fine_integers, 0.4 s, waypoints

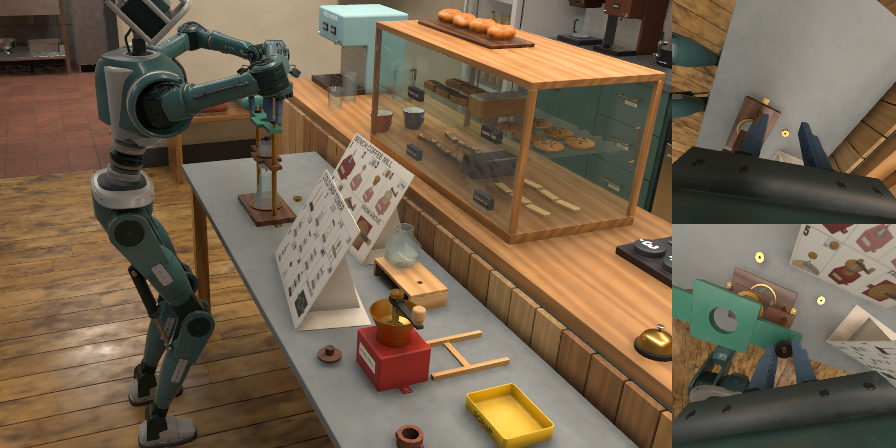R 405 -91 346, -1 0 -100, 56 -83 0, 23. L 442 203 277, 0 0 -100, 97 25 0, 42. Base. Camera -238 -2161 982, 35 84 -42, 93 -37 3
40458,-9136,34558,-30027,-9225,194,2281,44246,20327,27672,-19227,-24836,-41,4245,0,0,0

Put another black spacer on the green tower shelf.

40461,-9137,33009,-30026,-9230,181,1507,44247,20319,27669,-19227,-24834,-42,4245,2,-14,0
